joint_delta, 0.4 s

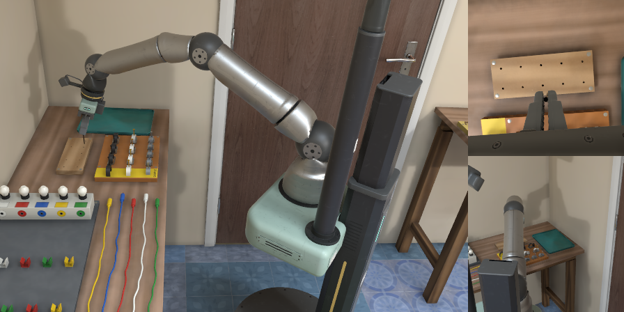R joints -10 56 2 59 7 52 -30, 752 166 101, 21 18 -96, 60 -80 -1, 5. Torso joints 457. Base. Camera -283 1067 866, 40 -75 -53, -85 -52 8

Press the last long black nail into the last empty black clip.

R599451526578516488407495 B500500500
